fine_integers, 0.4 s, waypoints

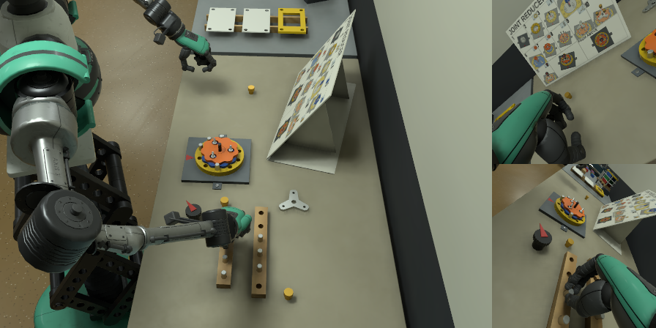R 315 -330 42, 1 2 -100, 52 85 2, 3, tips 15 37 124, 24 55 126, 6 56 125, -10 40 63, -21 39 56. L 396 258 100, 1 0 -100, -94 34 -1, 11, tips 17 -28 106, 17 -66 108, 6 -44 74, -10 -40 66, -21 -39 59. Base. Camera 141 -1041 1051, 21 67 -72, 95 -30 0
31510,-33032,4215,8551,30217,353,318,1483,3731,12426,2380,5512,12563,597,5587,12501,-963,4027,6264,-2079,3941,5634,39600,25781,9955,-18068,25668,-90,1111,1713,-2841,10605,1750,-6554,10766,615,-4350,7409,-989,-4030,6584,-2091,-3947,5923,0,0,0

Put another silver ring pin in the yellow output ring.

31583,-32121,6550,8548,30210,352,0,1587,4525,12127,2233,4920,12335,591,5268,12416,-960,4027,5879,-2080,4001,5295,39592,25800,9959,-18068,25668,-94,1106,1804,-2826,10627,1753,-6581,10749,612,-4371,7357,-994,-4034,6564,-2107,-3911,5921,-4,0,1
